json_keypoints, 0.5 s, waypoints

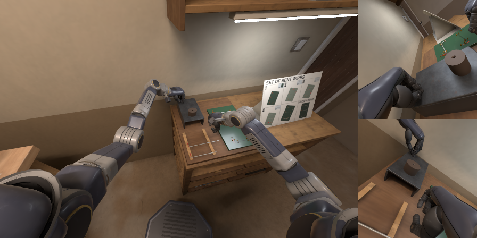R 528 -132 84, -3 8 -100, 95 30 -1, 6, tips 17 32 106, 18 63 108, 7 43 74, -10 40 66, -21 39 60. L 717 54 99, 18 -24 -95, -55 78 -30, 0, tips 15 -49 121, 22 -54 127, 4 -50 124, -12 -51 122, -27 -53 109. Base. Camera 107 8 623, 65 7 -75, 10 -99 0
{"right": {"points": [532.3, -142.0, 203.1, 515.6, -135.9, 83.7, 540.8, -128.1, 83.5], "thumb": [17.3, 31.7, 106.2], "index": [18.1, 63.0, 108.1], "middle": [6.6, 43.2, 73.8], "ring": [-9.8, 40.2, 65.7], "little": [-21.5, 38.9, 59.6]}, "left": {"points": [694.8, 82.8, 213.2, 711.5, 62.0, 95.8, 722.4, 46.4, 101.8], "thumb": [14.7, -48.9, 121.4], "index": [22.2, -54.0, 126.7], "middle": [3.8, -50.5, 123.9], "ring": [-12.3, -50.7, 121.7], "little": [-27.1, -52.6, 108.7]}, "base": [0.0, 0.0, 0.000]}

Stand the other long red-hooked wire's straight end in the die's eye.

{"right": {"points": [457.3, -100.7, 174.6, 440.6, -93.6, 55.2, 465.9, -85.0, 55.1], "thumb": [17.3, 31.8, 106.2], "index": [18.0, 63.1, 108.1], "middle": [6.6, 43.9, 73.2], "ring": [-9.8, 40.8, 65.8], "little": [-20.7, 38.9, 59.0]}, "left": {"points": [693.8, 80.7, 192.4, 706.7, 61.5, 74.3, 717.7, 45.7, 79.7], "thumb": [15.9, -49.9, 120.4], "index": [20.6, -44.1, 123.4], "middle": [3.7, -47.8, 123.8], "ring": [-12.3, -51.5, 121.7], "little": [-27.0, -52.7, 108.7]}}
